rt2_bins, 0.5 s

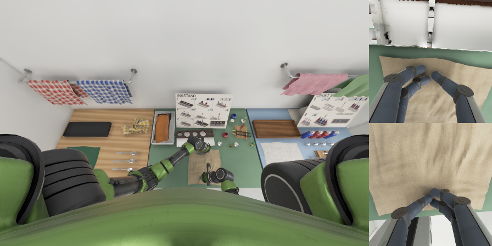R 143 -146 18, 0 0 -100, 0 -100 0, 0, tips 0 -5 146, 12 9 147, -12 5 147. L 329 -134 18, 0 0 -100, 0 -100 0, 5, tips 0 10 146, 12 -18 147, -12 -7 147. Base. Head 0 63. Camera 93 -1 960, 46 0 -89, 0 -100 0

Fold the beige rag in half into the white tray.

0 128 129 133 128 128 128 255 128 149 113 128 107 118 128 111 118 128 129 133 128 128 128 254 128 109 118 128 143 122 128 142 121 128 128 128 128 128
